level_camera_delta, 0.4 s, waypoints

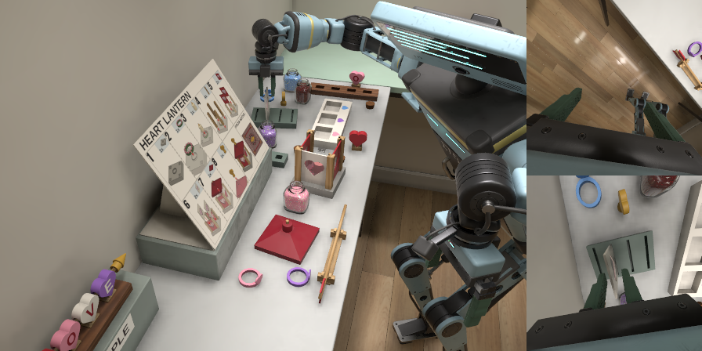R -9 777 1457, 1 100 0, 99 -1 -11, 27. L 282 621 494, 0 100 0, -22 0 97, 110. Base. Camera 889, -2 61 79, 100 3 0

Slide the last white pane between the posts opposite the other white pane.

R500526501500501500500 L500500500 B500500500
